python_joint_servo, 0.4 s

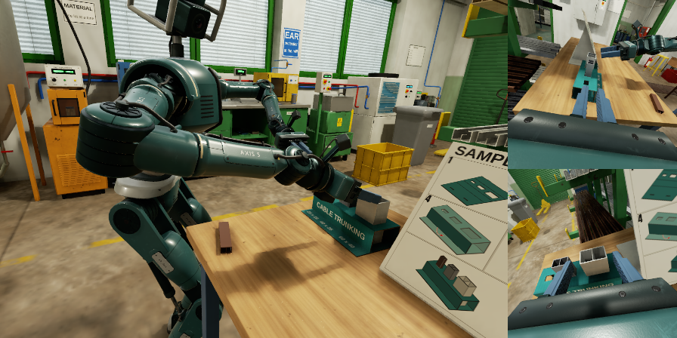R joints 58 81 -75 115 34 -12 49, 533 -296 137, 84 41 -37, 43 -90 -3, 72. L joints 92 43 -118 121 -43 -18 -54, 442 -20 143, 42 -88 -23, -90 -43 0, 16. Torso joints 360. Base. Camera 307 -879 371, -3 95 -32, 100 5 4
right.servo_j([1.007, 1.414, -1.304, 2.016, 0.592, -0.216, 0.853])
right.gripper.move(0.072)
left.servo_j([1.608, 0.753, -2.057, 2.111, -0.756, -0.310, -0.947])
left.gripper.move(0.016)
torso.move(0.360)
base.move(0.000, 0.000, 0.000)

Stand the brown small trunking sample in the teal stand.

right.servo_j([1.253, 1.526, -1.422, 2.063, 1.479, -0.295, 0.268])
right.gripper.move(0.053)
left.servo_j([1.592, 1.080, -1.841, 2.165, -0.828, 0.035, -0.878])
